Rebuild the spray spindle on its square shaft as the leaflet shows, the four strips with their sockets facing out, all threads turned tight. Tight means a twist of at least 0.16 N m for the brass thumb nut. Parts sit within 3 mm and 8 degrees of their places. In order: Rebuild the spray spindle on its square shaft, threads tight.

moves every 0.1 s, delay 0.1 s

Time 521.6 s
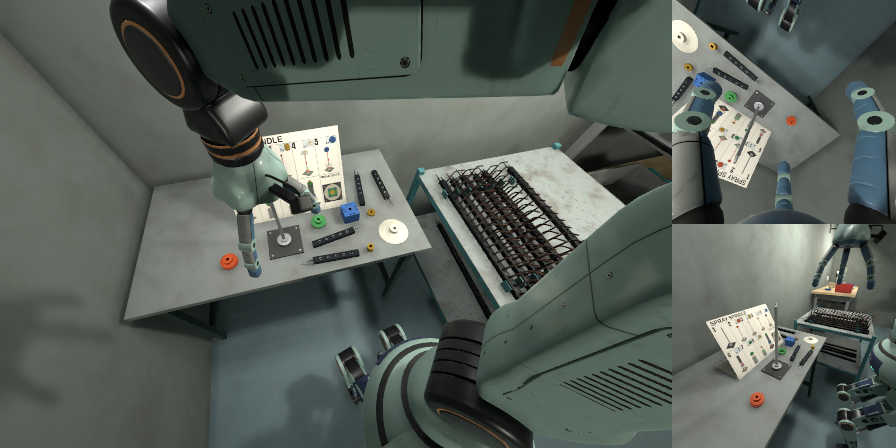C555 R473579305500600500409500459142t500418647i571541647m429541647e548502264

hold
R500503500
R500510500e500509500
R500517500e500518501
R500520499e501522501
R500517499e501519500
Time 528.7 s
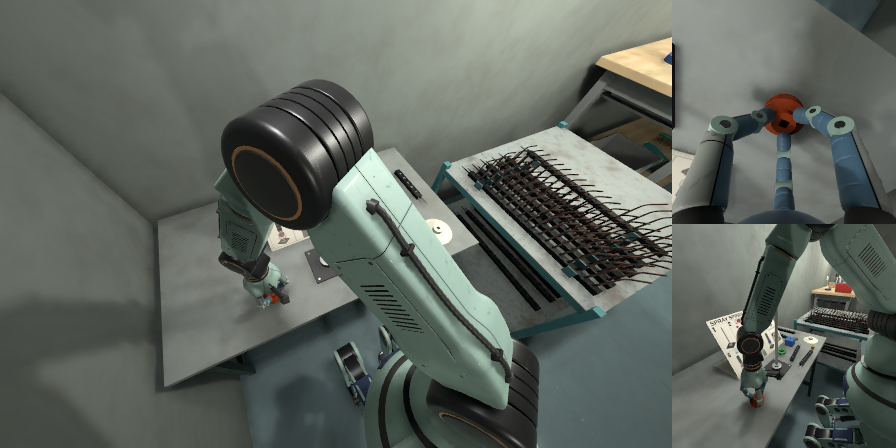C555 R453671308500600500406500466025t500479647i518510647m482510647e493533293

Ri484491491m517491491
hold
R500499500
R500494500
R500485500
R501469501
R502455502
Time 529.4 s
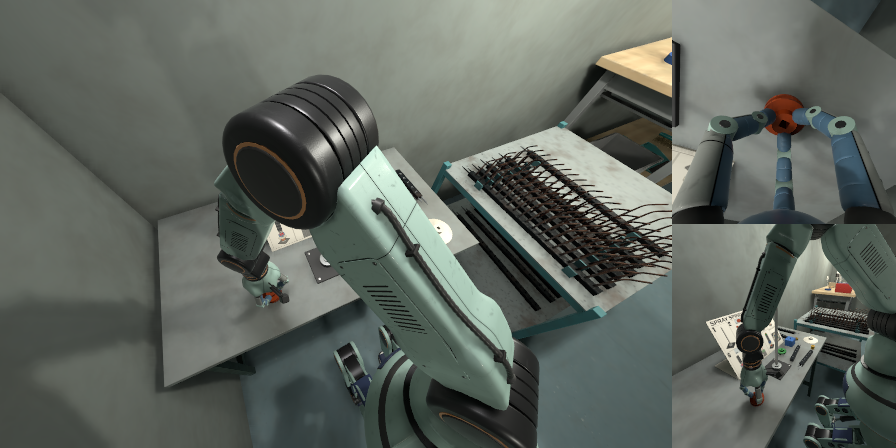C555 R453668308500600500406500466024t500481646i517510646m483510646e495531292

R504445503
R507440504
R510438506
R512438507
R514439509
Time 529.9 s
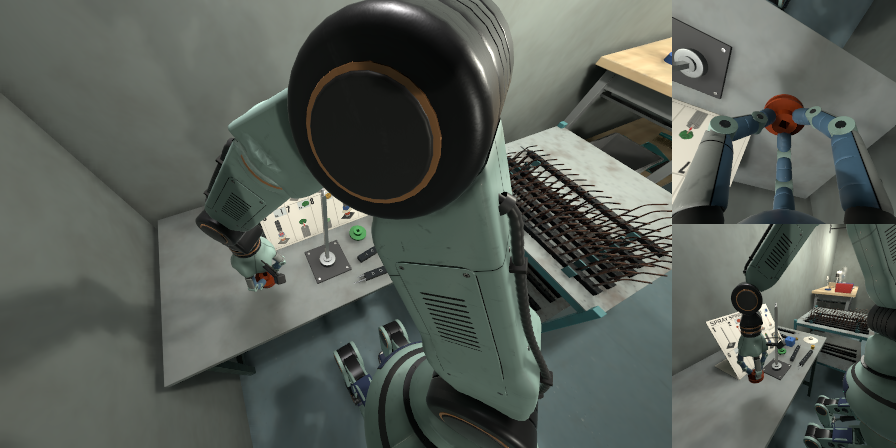C555 R456638310500600500406500466024t500481646i517510646m483510646e513515283

R516440510
R518441512
R521442514
R523444515
R526445517
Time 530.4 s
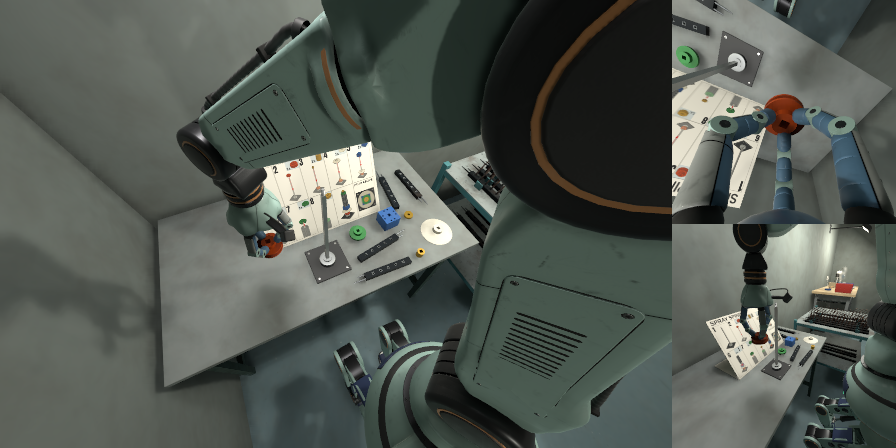C555 R465605315499600500406499466024t500481646i517510646m483510646e532506274

R529448521
R533452524
R536463527500499498500
R538474529
R533491527500500499500
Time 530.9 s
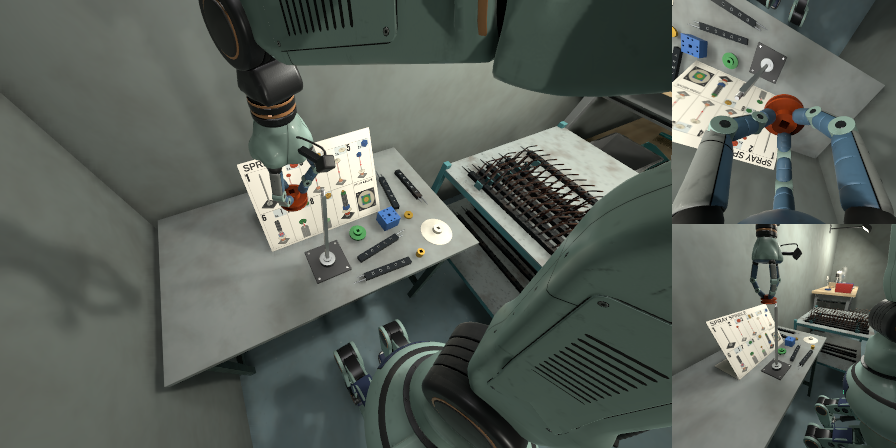C555 R482579327500600500406499465024t500481646i517510646m483510646e543503267

R526506522
R515511514
R506510506
R502506502
hold
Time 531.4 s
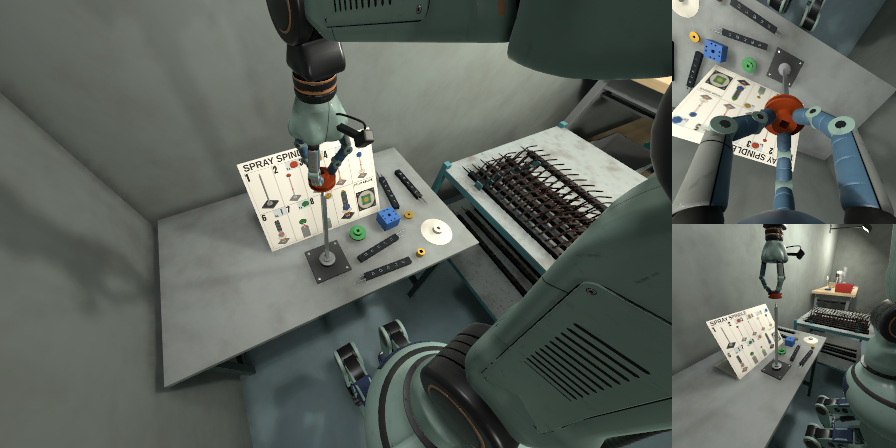C555 R494579336500600500406500465024t500481646i517510646m483510646e543503267

hold
hold
hold
R500501499
R500503498
R500505498
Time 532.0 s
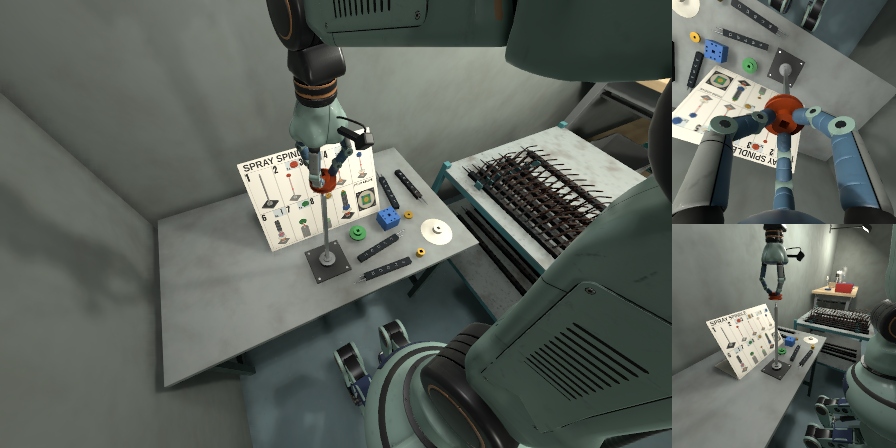C555 R494580336500600500406500465024t500481646i517510646m483510646e543503267

R500505498
R500505497
R500505498
R500505499
R500505500
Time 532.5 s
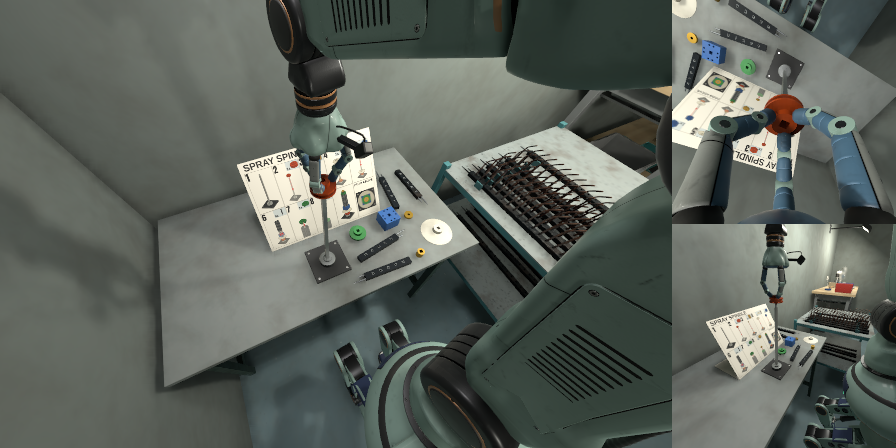C555 R494583335500600500406500465024t500481646i517510646m483510646e543503267

R500506500
R500506500
R500505500
R500505500
R500506500
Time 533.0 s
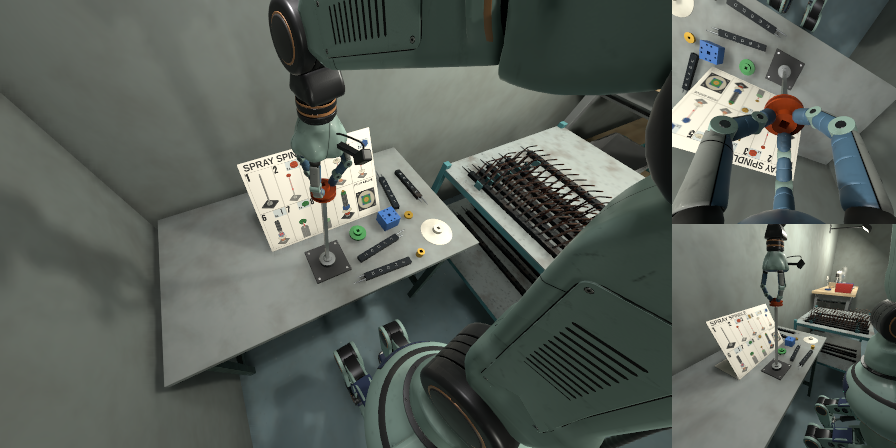C555 R494586335500600500406500465024t500481646i517510646m483510646e543503267

R500506500
R500505500
R500505500
R500505500
R501506500
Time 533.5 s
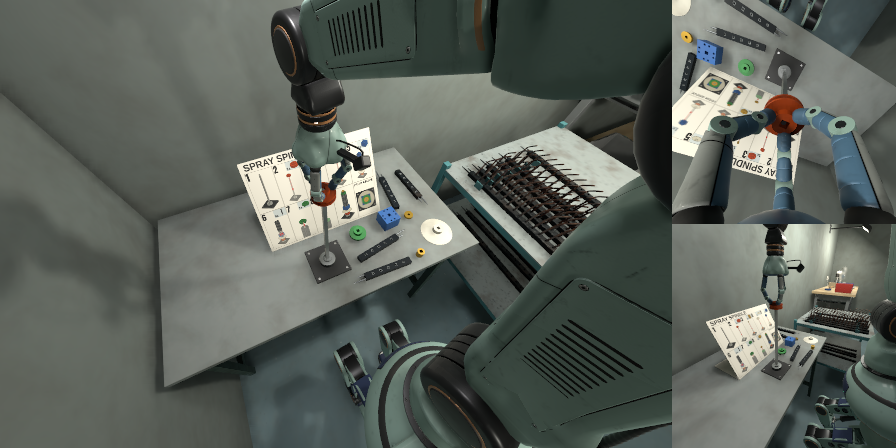C555 R494589335500600500406500465024t500481646i517510646m483510646e542503268

R501506500
R500505500
R500504500
hold
hold
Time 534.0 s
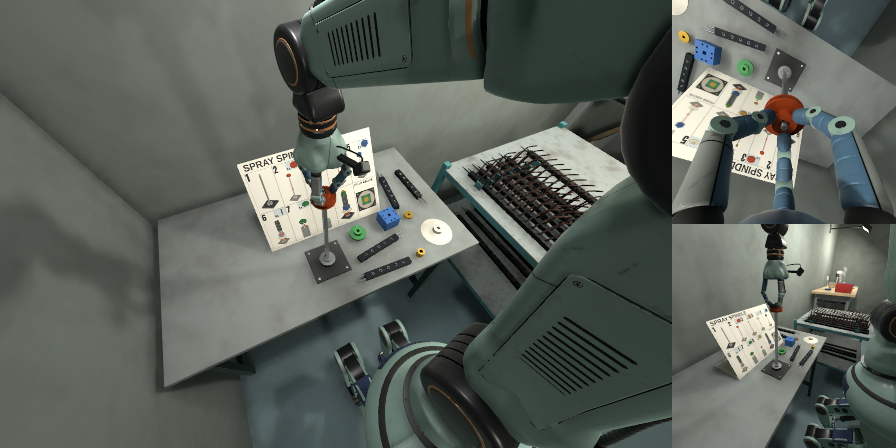C555 R494592335500600500406500465023t500481646i517510646m483510646e542503269

Rt500504497m516490491
Rt500493500i491494495m510494495
Rt500492501
Rt500490502
Rt500490502i490497496m510496496
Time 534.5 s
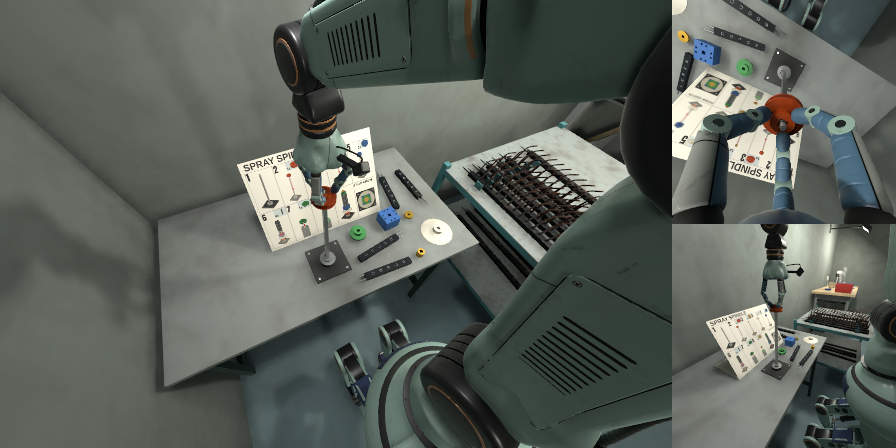C555 R494592335500600500406500465027t500474647i517508646m483509646e542503269

Rt500491501
Rt500492500m509497497
Rt500492499
hold
R501500500
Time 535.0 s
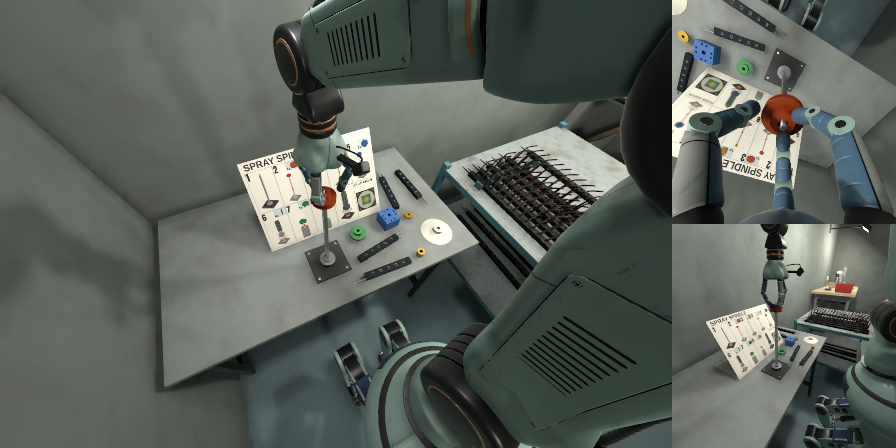C555 R494592335500600500406500465037t500460648i517509646m482509646e542503269

hold
hold
Rt500489500
hold
Rt500490500
Rt500496499
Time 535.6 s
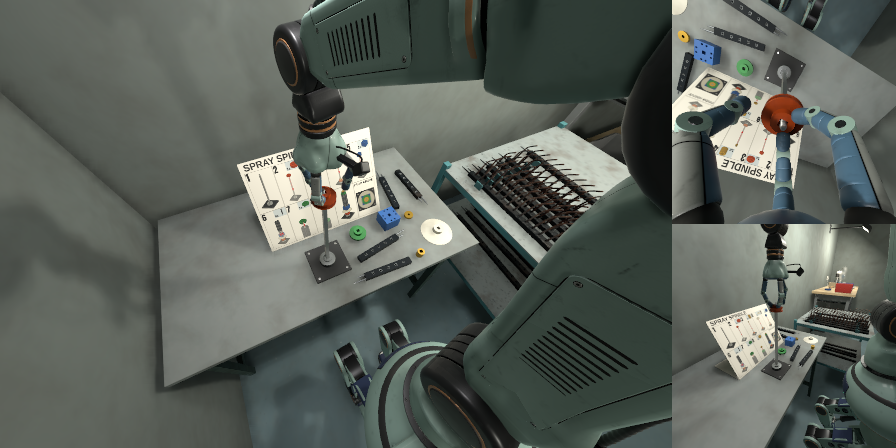C555 R494592335500600500406500465044t500449647i517509646m482509646e542503269

Rm507498498
hold
hold
hold
hold
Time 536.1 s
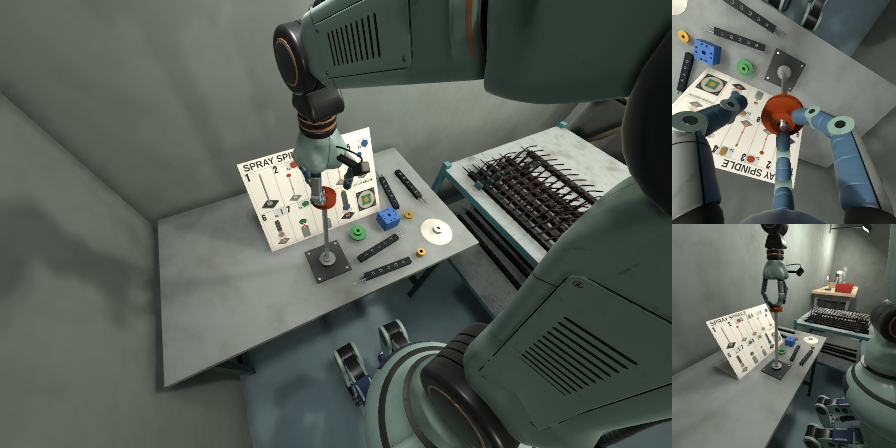C555 R494592335500600500406500465046t500446646i516509646m482509647e542503269

R502503500498500505500
R503506501495500510500
R504509501494500514500
R504513501494500517500
R504517501493500518500
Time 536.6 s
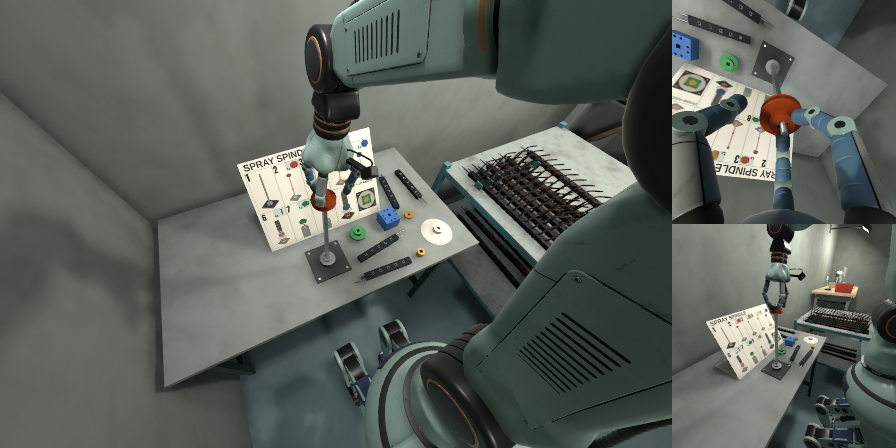C555 R494594335484598493408482466046t500446646i516509646m481509647e543503268

R504520501493500518500
R504522501493500518500
R504522500494500517500
R503527500495500513500
R502532500497501508500
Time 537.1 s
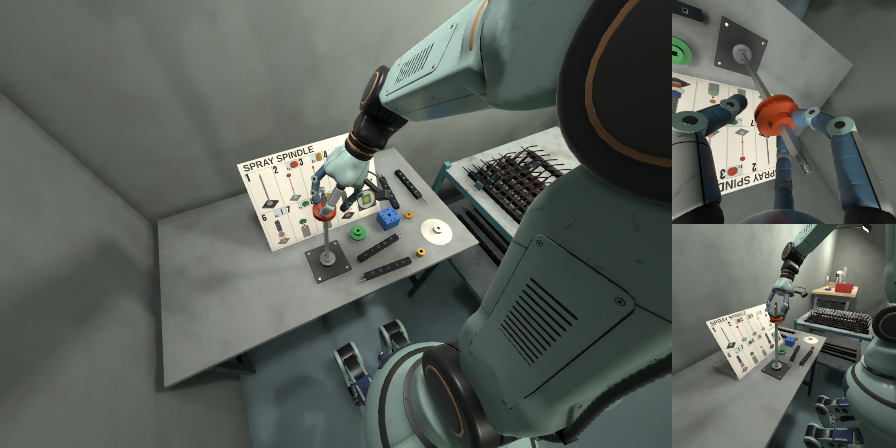C555 R494605335453587482419450470047t500446646i516510646m481510647e541504274

R502540500
R501546500
R501549500
R502550500m508497497
R502549500
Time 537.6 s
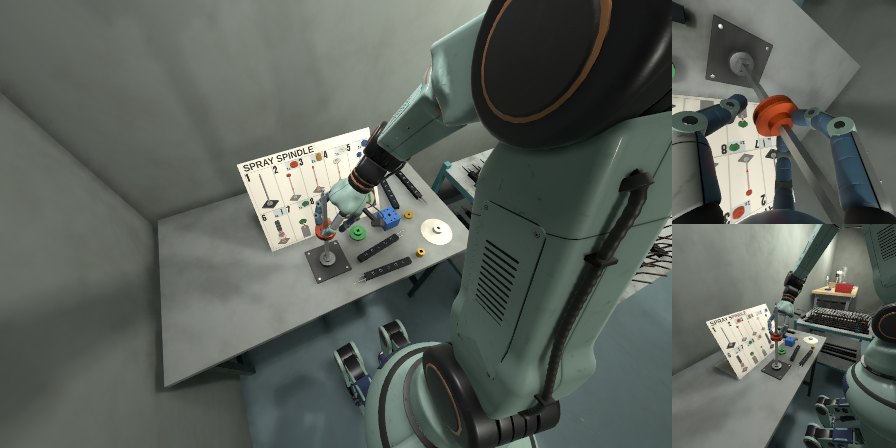C555 R494628335449584481421445471046t500446646i515509646m481510647e538510290

R501549500m507497497
R501549500
R501548499
R502545499
R502540500
